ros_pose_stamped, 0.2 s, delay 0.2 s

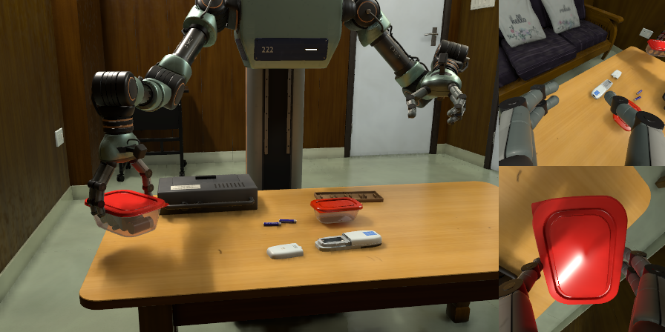R 573 -466 119, 1 1 -100, 67 -74 0, 110, tips 0 -64 146, 12 63 146, -12 63 147. L 541 236 284, 64 -53 -56, -64 -77 0, 68, tips 0 43 146, 12 -42 147, -12 -43 147. Base. Camera 1501 -340 420, -96 15 -24, 15 99 0
right_pose: {position: {x: 0.5730, y: -0.4662, z: 0.1186}, orientation: {x: -0.932, y: -0.362, z: -0.005, w: 0.003}}
right_gripper: {position: 0.1099}
right_thumb: {thumb_x: 0.0000, thumb_y: -0.0643, thumb_z: 0.1459}
right_index: {index_x: 0.0115, index_y: 0.0628, index_z: 0.1465}
right_middle: {middle_x: -0.0115, middle_y: 0.0627, middle_z: 0.1468}
left_pose: {position: {x: 0.5412, y: 0.2355, z: 0.2836}, orientation: {x: 0.829, y: -0.302, z: 0.442, w: 0.161}}
left_gripper: {position: 0.0680}
left_thumb: {thumb_x: 0.0000, thumb_y: 0.0428, thumb_z: 0.1456}
left_index: {index_x: 0.0115, index_y: -0.0421, index_z: 0.1465}
left_middle: {middle_x: -0.0115, middle_y: -0.0426, middle_z: 0.1467}
base: {forward: 0.0000, left: 0.0000, turn_left: 0.000}

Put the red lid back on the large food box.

right_pose: {position: {x: 0.5865, y: -0.4812, z: 0.1269}, orientation: {x: -0.999, y: -0.054, z: -0.004, w: 0.003}}
right_gripper: {position: 0.0951}
right_thumb: {thumb_x: 0.0000, thumb_y: -0.0260, thumb_z: 0.1460}
right_index: {index_x: 0.0115, index_y: 0.0304, index_z: 0.1477}
right_middle: {middle_x: -0.0115, middle_y: 0.0324, middle_z: 0.1482}
left_pose: {position: {x: 0.5410, y: 0.2358, z: 0.2836}, orientation: {x: 0.829, y: -0.302, z: 0.442, w: 0.162}}
left_gripper: {position: 0.0681}
left_thumb: {thumb_x: 0.0000, thumb_y: 0.0428, thumb_z: 0.1458}
left_index: {index_x: 0.0115, index_y: -0.0426, index_z: 0.1466}
left_middle: {middle_x: -0.0115, middle_y: -0.0422, middle_z: 0.1467}
